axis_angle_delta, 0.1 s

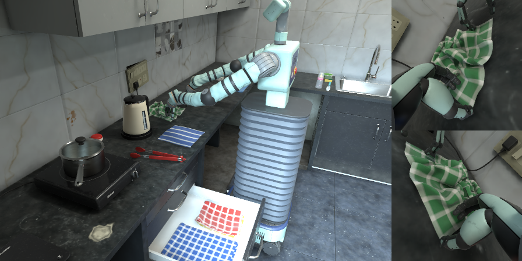R 626 -57 845, 3 2 -100, 82 57 4, 45, tips 13 11 104, 18 68 105, 3 68 105. L 606 151 845, 3 -3 -100, -82 57 -4, 45, tips 13 -11 104, 18 -68 105, 3 -68 105. Base. Camera -236 1621 1597, 37 -82 -45, -91 -42 2

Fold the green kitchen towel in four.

right position: 0.0 -0.1 0.0; gripper: 4.5; thumb: 0.0 0.0 0.0; index: 0.0 0.0 0.0; middle: 0.0 -0.1 0.0
left position: 0.0 0.0 0.0; gripper: 4.5; thumb: 0.0 0.0 0.0; index: 0.0 0.1 0.0; middle: 0.0 0.0 0.0
